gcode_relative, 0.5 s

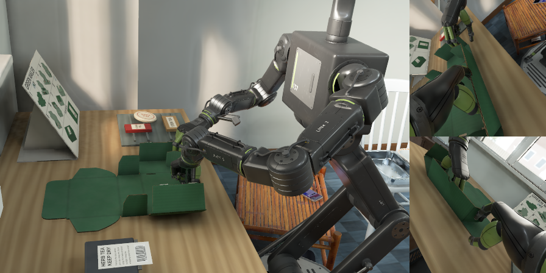R 410 -143 38, 33 21 -92, 79 47 39, 46, tips 15 17 124, 23 76 126, 6 79 126, -10 41 66, -21 39 59. L 431 44 21, 0 11 -99, -6 99 11, 63, tips 15 -8 124, 24 -84 125, 6 -87 125, -10 -40 66, -21 -39 59. Base. Camera 699 1161 739, -24 -87 -42, -97 23 7

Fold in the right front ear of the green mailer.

T1 G91 G1 X6.0 Y40.8 Z13.4 A-3.1 B5.3 C-16.4 S46.7
T1 M100 (index) 0.6 1.3 -0.1
T1 M100 (middle) 0.0 -1.4 -0.1
T2 G91 G1 X0.2 Y0.4 Z-0.1 A0.0 B0.0 C0.0 S72.8
T2 M100 (index) -0.8 -1.2 -0.1
T2 M100 (middle) 1.1 1.3 0.7
